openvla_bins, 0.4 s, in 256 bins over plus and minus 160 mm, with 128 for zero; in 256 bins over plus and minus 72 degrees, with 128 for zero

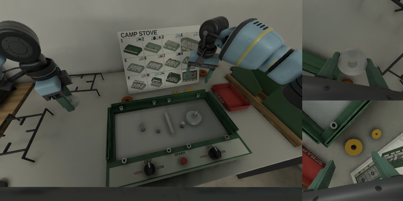R 218 -107 554, 2 65 76, -95 -22 22, 80. L -294 4 416, 1 65 76, -46 -68 58, 55. Base. Head 0 49. Camera 1320, 0 -65 -76

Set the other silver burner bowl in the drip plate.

128 128 128 128 128 128 185 213 136 105 127 128 128 106 128 128 128 128 128
